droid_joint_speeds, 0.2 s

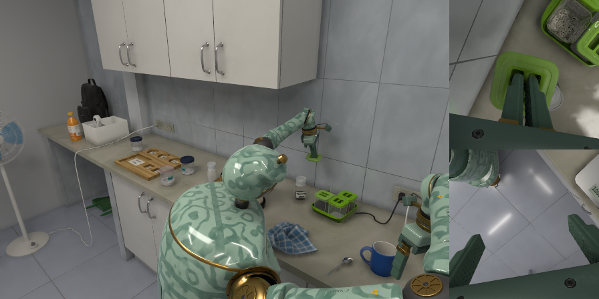R joints 139 37 -107 94 -94 119 -86, 467 -182 285, -8 5 -100, 98 17 -7, 100. L joints 116 57 -84 35 -135 115 -95, 565 625 231, 26 2 -96, -55 -82 -17, 5. Torso joints 280. Base. Camera -26 -672 818, 10 92 -37, 99 -12 -3

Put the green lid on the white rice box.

[0.00, 0.00, 0.00, 0.00, 0.00, 0.00, 0.00, 0.09, -0.11, 0.02, 0.04, 0.20, -0.11, -0.04, 0.88, 1.00, 0.000, 0.000, 0.000, 0.00]
